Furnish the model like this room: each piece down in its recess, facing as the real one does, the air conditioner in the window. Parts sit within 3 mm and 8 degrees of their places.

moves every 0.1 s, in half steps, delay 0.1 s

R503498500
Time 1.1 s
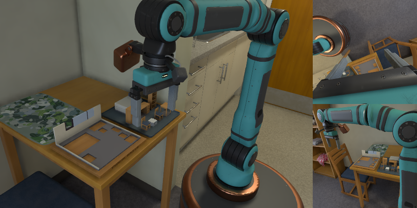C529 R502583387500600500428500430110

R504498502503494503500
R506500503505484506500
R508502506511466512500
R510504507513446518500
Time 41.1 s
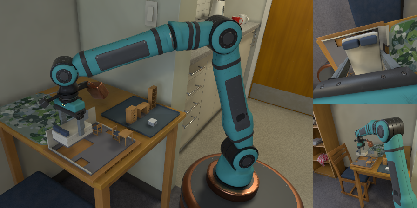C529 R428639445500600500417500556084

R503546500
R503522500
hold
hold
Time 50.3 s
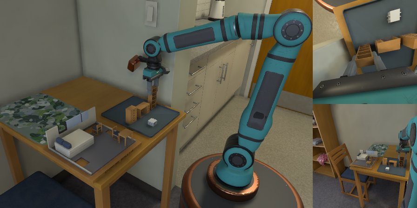C529 R501638534500600500444500417043

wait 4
R503480500
R501460499
R500426497
R498402491
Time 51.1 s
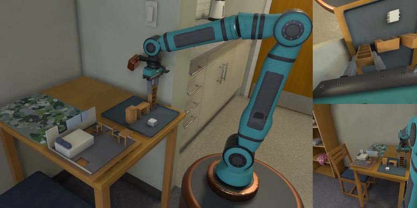C529 R501636534500600500444500417043

R484386474
R472390455500504500500
R460416439500530500500
R456448432500558500500
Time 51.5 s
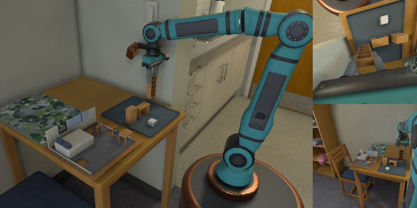C529 R499619531500600500444500417043

R447476419500580500500
R437494406499586501500
R428502392499586501500
R425508387499584501500
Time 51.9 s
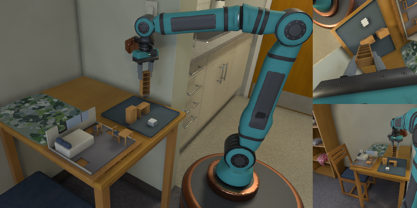C529 R491613518500600500417501445043

R424510385500582500500
R425510387500582500500
R425512387499582501500
R428512390499584501500
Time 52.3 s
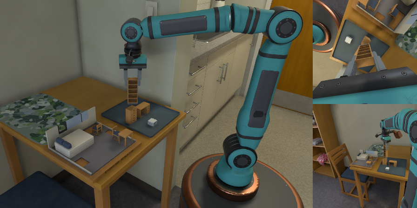C529 R478614499500600501400500490043

R436514404499588501500
R445520417499588501500
R453536429499568501500
R457552433499542501500
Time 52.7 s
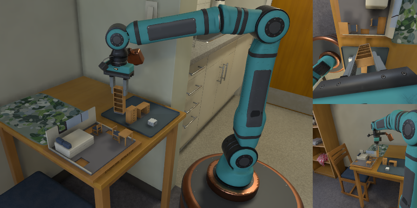C529 R466617482500600501408500540043

R465564448
R475566464
R491554481
R498538491
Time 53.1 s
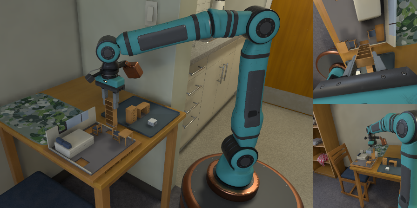C529 R459627472500600501417500556043

R503518497
R503506500500502500500
hold
hold
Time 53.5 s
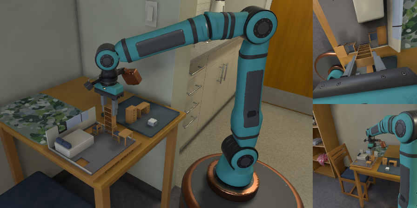C529 R459632471500600500417500556043

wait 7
R503498500
R503500500
R503506500
R503510500
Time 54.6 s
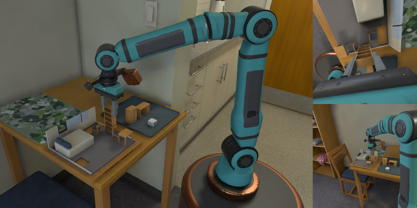C529 R459633471500600500418500557043

R503514500
R503514500
hold
hold
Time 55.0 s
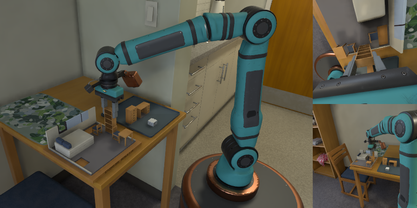C529 R459635471500600500418500557043

hold
hold
R503498500500500500510
R503498500500500500509
hold
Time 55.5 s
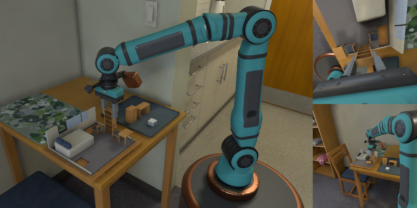C529 R459636471500600500418500557053

hold
hold
hold
R501480501
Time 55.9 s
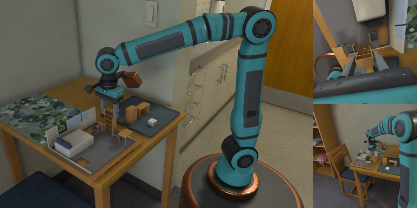C529 R459636471500600500418500557052

R501460501
R501428499
R503404500
R503382500
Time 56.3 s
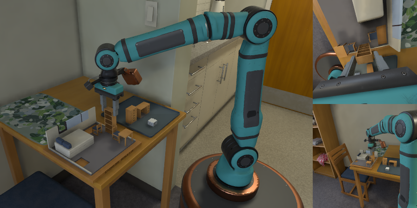C529 R459631471500600500418500557052

R507378505500500500492
R519406523
R536448548
R551504573
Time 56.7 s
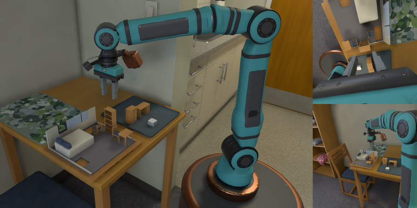C529 R460612472500600500417500557044

R559546582
R562572585
R560580583500498500500
R556580579
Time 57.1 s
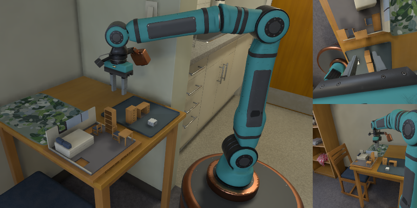C529 R468616485500600500418500557044

R551578570
R540572553
R527566535
R515550519
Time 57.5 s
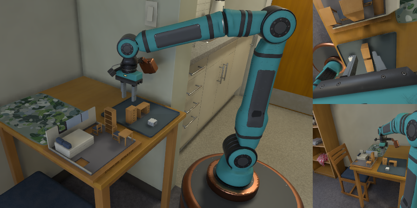C529 R477632498500600499417500556044

R508536509
R506518503
hold
hold
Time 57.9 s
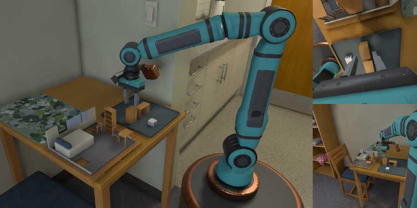C529 R478638499500600500417500556044

hold
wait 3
R501512499
R499526499
R499542499
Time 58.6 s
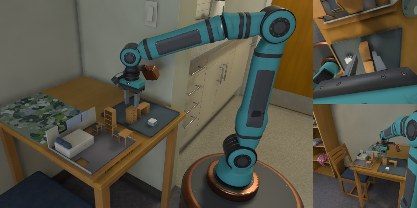C529 R478639499500600500417500556044

R501546499
R503540500
R504528499
R503514500
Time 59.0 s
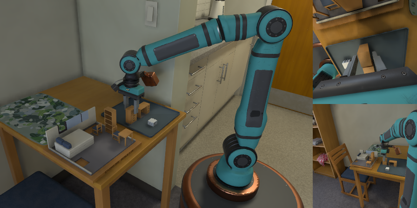C529 R478646499500600500417500556044

hold
hold
hold
R503496500500500500460
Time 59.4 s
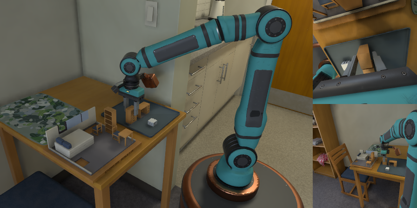C529 R478648499500600500417500556044

R503496500500500500460
R503498500500500500470
hold
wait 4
R501478499
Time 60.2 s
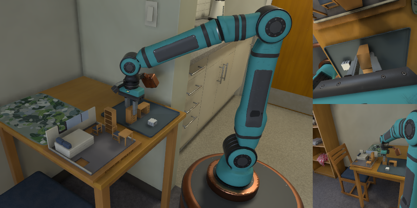C529 R478648499500600500417500556029

R500456500
R500420500
R501392499
R500372494
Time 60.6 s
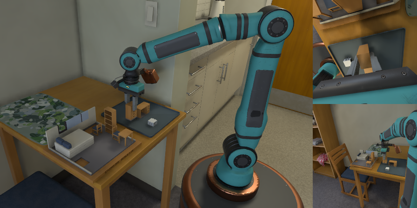C529 R478640499500600500417500556029

R495364486
R484374465500492500500
R472390444500480500500
R461422419500454500500
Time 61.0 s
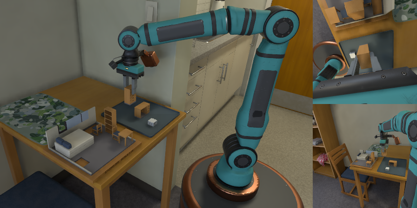C529 R476617495500600500415500553029

R453448402499430501500
R446474386499418501500
R441486377499418501500
R440494373499422501500
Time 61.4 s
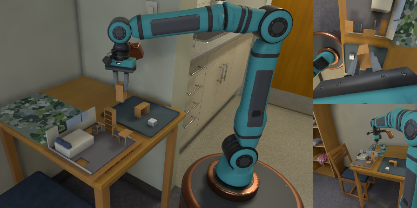C529 R468610480500600501402500519029

R439496372499424501500
R439498372497424500500
R437498370499424501500
R437498370500422500500
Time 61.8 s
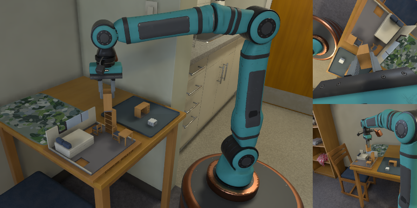C529 R456610456500600500405501469029

R439500372499420501500
R444508383499414501500
R450522396497414500500
R457550409497436500500
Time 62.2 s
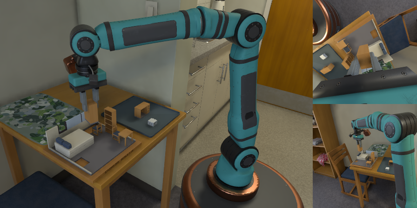C529 R446611435500600501431501428029

R462580423499464501500
R474608445
R486618470
R496610487500500500500
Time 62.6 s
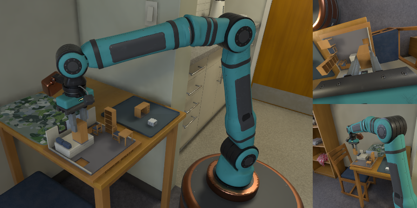C529 R441624425500600500444500417029

R500592497
R503566500
R503544500
R503522500
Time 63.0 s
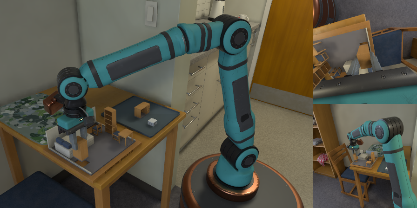C529 R440640424500600500444500417029

R503508500
hold
hold
hold
hold
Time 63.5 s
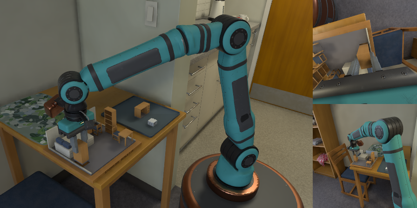C529 R441642424500600500443500418029

hold
R503498500
R504500499
R504504499
R504508499
R503510500
R503510500
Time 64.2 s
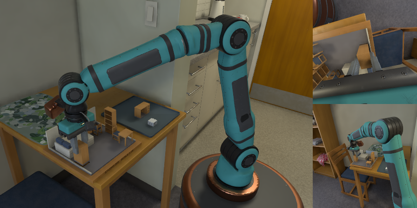C529 R441643424500600500443500418029

R503508500
R503508500
hold
hold
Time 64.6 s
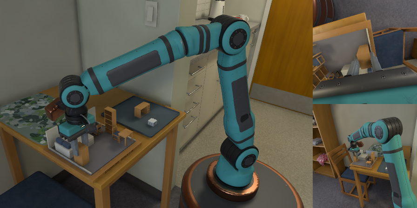C529 R441645424500600500443500418029

hold
R501498499499498501510
R501498499500498500508
hold
R503498500500500500500
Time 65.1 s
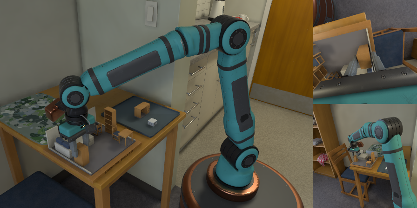C529 R441646424500600500444500417038

hold
hold
hold
hold
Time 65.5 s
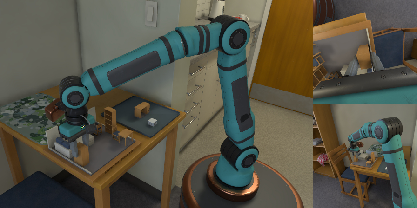C529 R441646424500600500444500417037

R501478501
R501458501
R503424500
R506400503500500500540
R516392523500500500540
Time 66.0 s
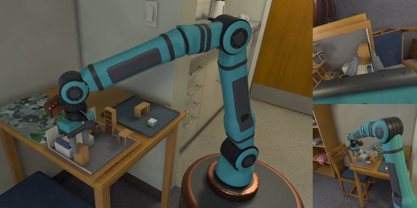C529 R441640424500600500444500417037

R529400552500500500540
R548430584500500500523
R558462604
R565486617
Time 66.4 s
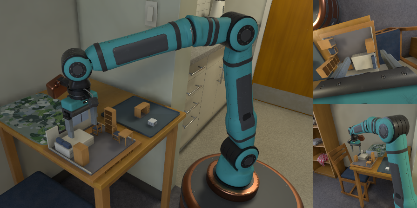C529 R446623433500600500444500417090

R567494620
R569496622
R569496622
R567496623
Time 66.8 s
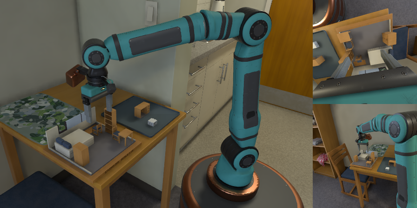C529 R456622453500600499444500417090

R567494623
R567494623
R569494622
R569496622
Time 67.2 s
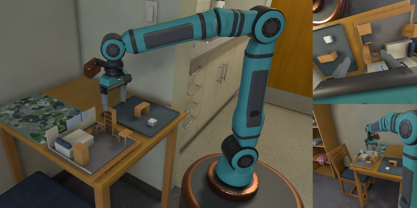C529 R467622474500600499444499417090

R569496622
R567496623
R567500623
R566514619
